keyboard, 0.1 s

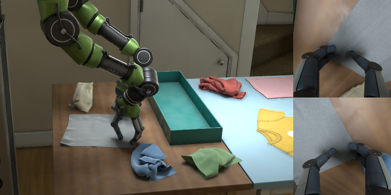R -42 770 1433, 0 100 0, 91 0 -43, 32, tips 0 -25 146, 12 24 147, -12 24 146. L -53 771 1616, 0 100 0, -82 0 -57, 32, tips 0 25 145, 12 -24 146, -12 -24 146. Base. Camera 788, 1 39 92, 100 -4 0

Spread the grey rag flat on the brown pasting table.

R> z4 thumb 0 -3 0 index 0 2 -1 middle 0 2 0 L> r1 z4 thumb 0 2 0 index 0 -1 0 middle 0 -3 0
